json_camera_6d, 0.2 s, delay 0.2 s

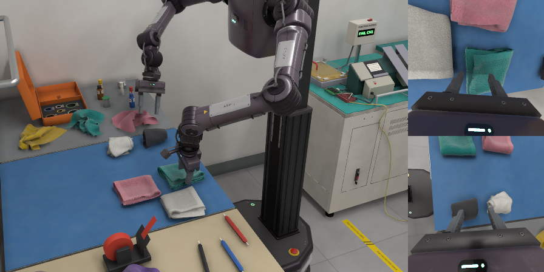R -221 -100 1806, -7 99 10, -88 -2 -47, 57. L -68 133 1603, -12 68 72, -40 -70 59, 58. Base. Camera 1744, -1 -86 -50
{"right": {"position": [-0.221, -0.100, 1.806], "rotation": [0.464, 0.123, -0.877, -0.883, -0.019, -0.469], "gripper": 0.057}, "left": {"position": [-0.068, 0.133, 1.603], "rotation": [-0.910, 0.212, -0.357, -0.396, -0.700, 0.595], "gripper": 0.058}, "base": [0.000, 0.000, 0.000]}

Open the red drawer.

{"right": {"position": [-0.221, -0.100, 1.805], "rotation": [0.464, 0.122, -0.877, -0.883, -0.019, -0.469], "gripper": 0.057}, "left": {"position": [-0.064, 0.101, 1.574], "rotation": [-0.906, 0.185, -0.382, -0.395, -0.694, 0.602], "gripper": 0.058}, "base": [0.000, 0.000, 0.000]}
